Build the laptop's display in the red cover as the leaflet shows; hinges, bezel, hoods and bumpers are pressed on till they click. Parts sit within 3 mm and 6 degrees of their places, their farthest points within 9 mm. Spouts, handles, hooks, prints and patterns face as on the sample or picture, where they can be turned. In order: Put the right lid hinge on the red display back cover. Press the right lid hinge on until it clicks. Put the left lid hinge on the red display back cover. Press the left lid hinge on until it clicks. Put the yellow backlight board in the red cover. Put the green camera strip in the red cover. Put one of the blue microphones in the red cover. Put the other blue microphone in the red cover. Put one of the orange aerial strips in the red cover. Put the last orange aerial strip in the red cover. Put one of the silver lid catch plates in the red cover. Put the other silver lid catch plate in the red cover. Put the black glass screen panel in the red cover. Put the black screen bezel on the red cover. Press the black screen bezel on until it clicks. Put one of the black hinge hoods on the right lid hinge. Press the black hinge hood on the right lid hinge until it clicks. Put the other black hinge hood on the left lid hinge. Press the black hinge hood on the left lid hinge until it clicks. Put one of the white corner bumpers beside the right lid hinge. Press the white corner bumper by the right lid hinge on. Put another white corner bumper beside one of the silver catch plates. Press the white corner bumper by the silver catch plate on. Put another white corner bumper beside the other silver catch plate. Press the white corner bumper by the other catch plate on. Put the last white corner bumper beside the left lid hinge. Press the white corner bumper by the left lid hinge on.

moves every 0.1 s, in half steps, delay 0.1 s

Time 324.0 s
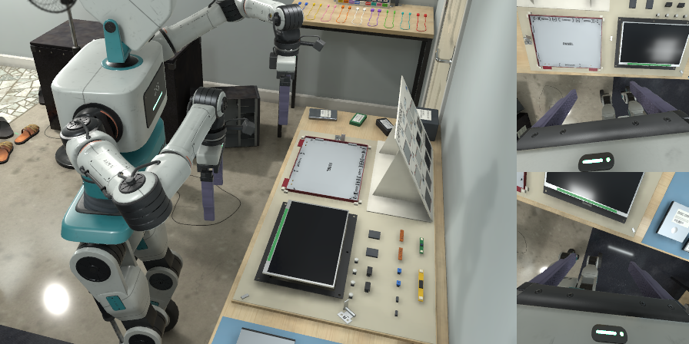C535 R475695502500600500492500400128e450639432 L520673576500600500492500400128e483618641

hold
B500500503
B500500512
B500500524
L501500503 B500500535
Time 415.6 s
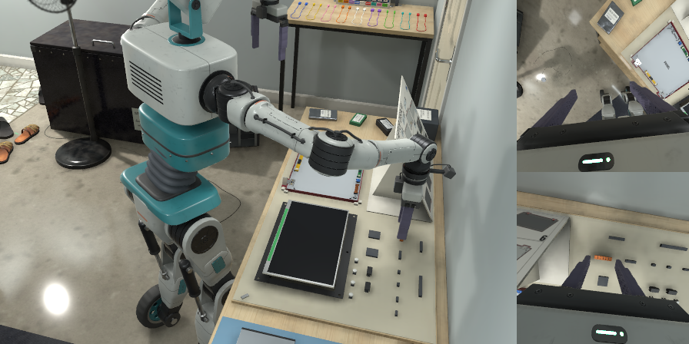C535 R603738525500600500474500403060e541651488 L511673681500600500564500424128e439618701

R500522500
R500524500
R500518500
R500510500
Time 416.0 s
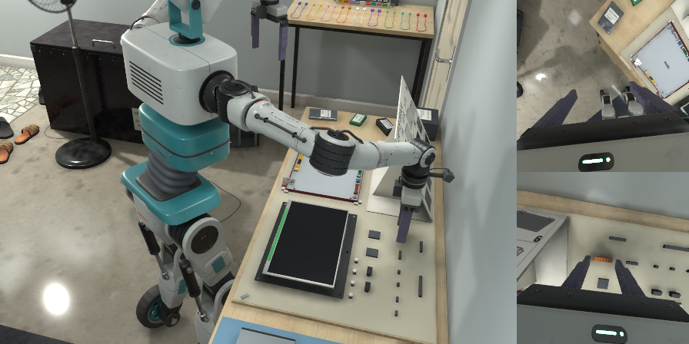C535 R603742525500600500474500403060e541651489 L511673681500600500564500423128e439618701

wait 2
R499500502500500500482
hold
R500500500
hold
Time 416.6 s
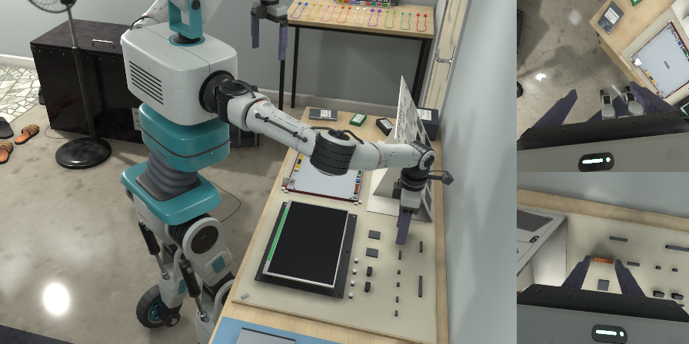C535 R603743526500600500474500403060e542651490 L511673681500600500564500423128e439618701

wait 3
R500500500500500500496
hold
hold
R500480500
R496460500
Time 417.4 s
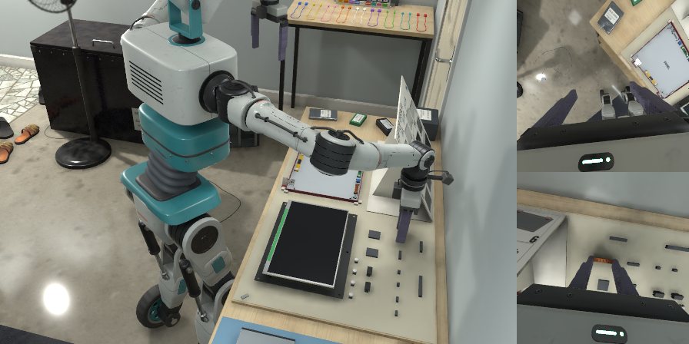C535 R603743525500600500474500403045e542651490 L511673681500600500564500423128e439618701

R476446505
R452442512
R424464517
R404488524e449510464
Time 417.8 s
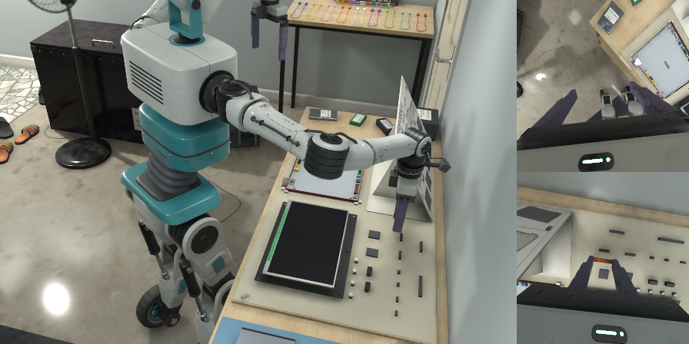C535 R598732527500600500474500403045e537651485 L511673681500600500564500424128e439618701

R401500541e460512473
R414502560
R443502581
R477502599
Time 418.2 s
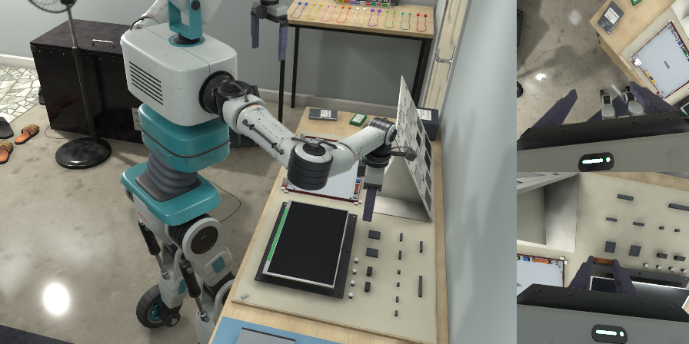C535 R577731535501600500474500403045e529653479 L510673681500600500564500423128e439618701

R501502608
R515502609
R520500607
R523500607e567484586
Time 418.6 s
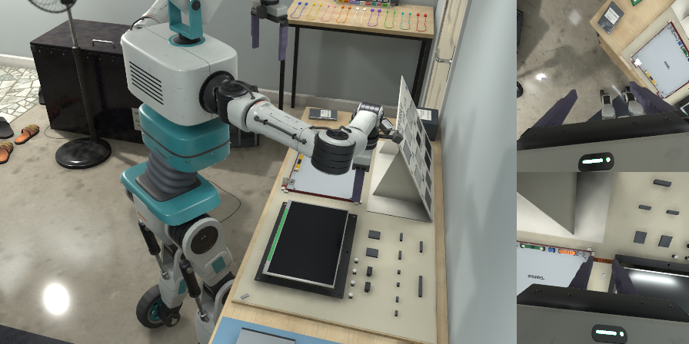C535 R576731558500600499474499403045e544650492 L511673681500600500564500423128e439618701

R523500607e559484591
R523500607e551490593
R521500606e543494595
R521498606e535492597
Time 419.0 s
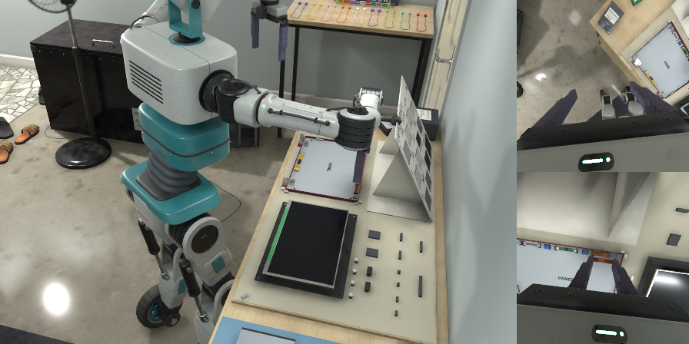C535 R580731582499600499474499403045e558647513 L510673681500600500564500424128e439618701

R521500606
R521500606
R520500607
R521502606
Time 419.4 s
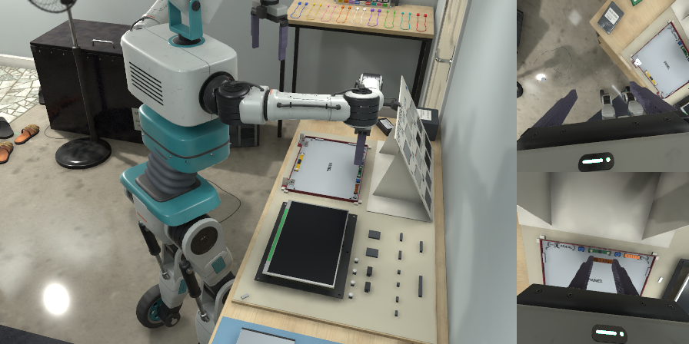C535 R585731606499600499474499403045e564647536 L511673681500600500564500423128e439618701

R527514595
R528528580
R525538546
R518540512
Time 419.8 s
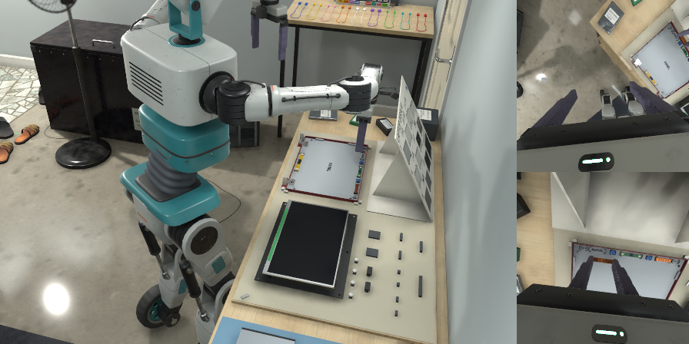C535 R590734627499600499474499403045e563651559 L511673682500600500564500424128e439618701

R514530496
R507516495
R504508497
hold
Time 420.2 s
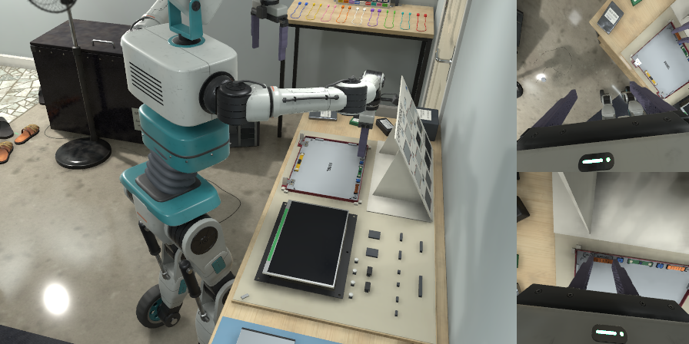C535 R592740629500600500474500403045e562654562 L511673681500600500564500423128e439618701

hold
hold
R500500500
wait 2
R500508500
R502514501
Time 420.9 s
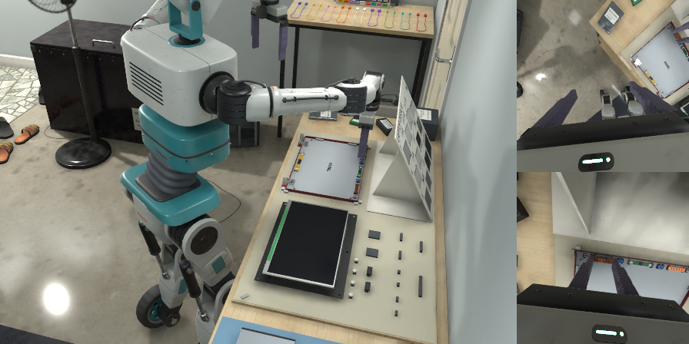C535 R593741628500600500474500403045e562655562 L511673681500600500564500424128e439618701

R503514499
R501510498
R500506500
R500502500500500500510
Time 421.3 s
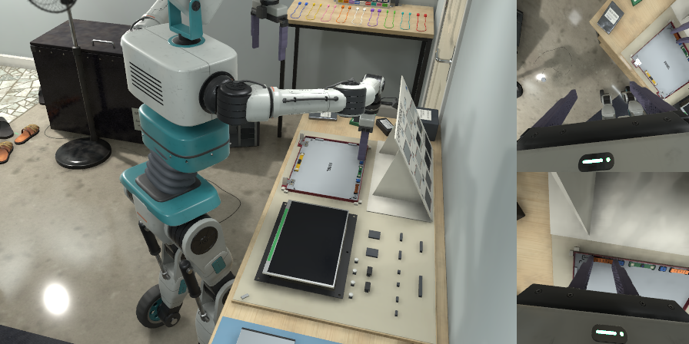C535 R593744628500600500474500403045e562656563 L511673681500600500564500424128e439618701

R500502500
hold
hold
hold
R498502499500500500492
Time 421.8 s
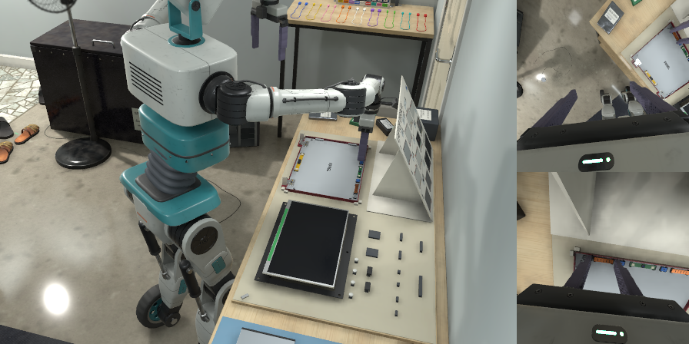C535 R593744629500600500474500403055e562656563 L511673681500600500564500424128e439618701

hold
hold
R500502500
R500498500
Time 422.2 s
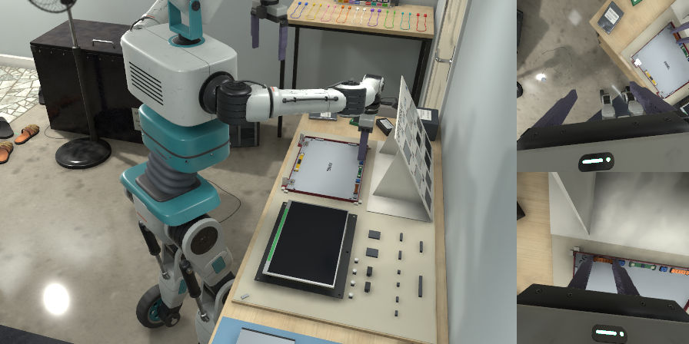C535 R593744628500600500474500403047e562656563 L511673681500600500564500423128e439618701

R500480500
R499460497500502500500
R495442488500508500500
R488438477500518500487
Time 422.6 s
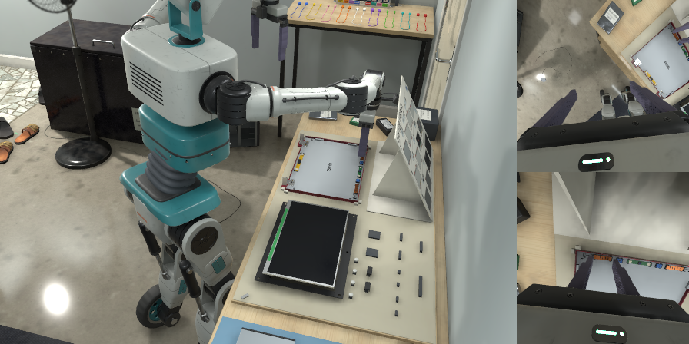C535 R592738628500600500473500404047e563654562 L511673681500600500564500423128e439618701

R480462461500528500500
R475488451500534500500
R473500446499538502500
R472500448499538502500e501486445
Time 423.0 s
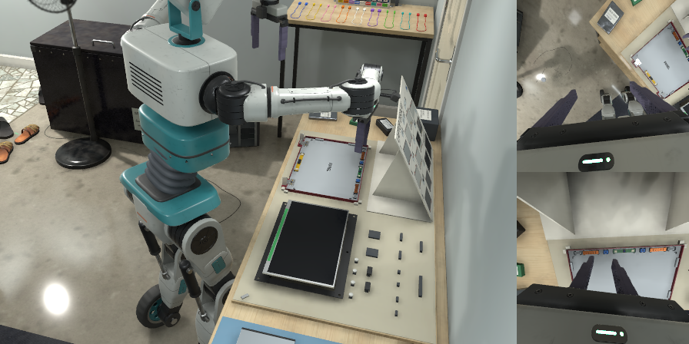C535 R588731619501600500452500412034e564648550 L511673681500600500564500423128e439618701

R472500448500538500500
R472500448500538500500
R473502446499538502500
R474500449499538502500
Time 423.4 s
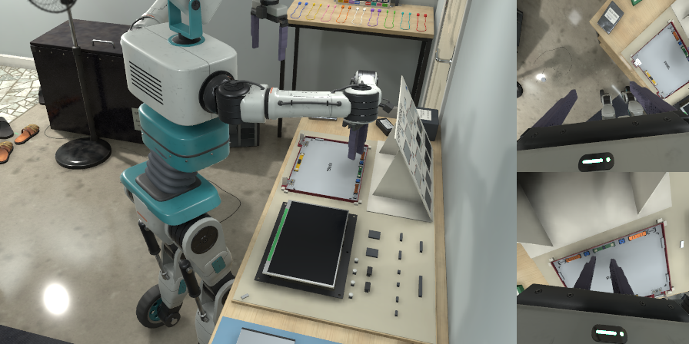C535 R582731607501600500429501430034e564646537 L511673681500600500564500424128e439618701

R474500449499538502500
R472500448499538502500
R473500446500538500500
R473500446500536500500
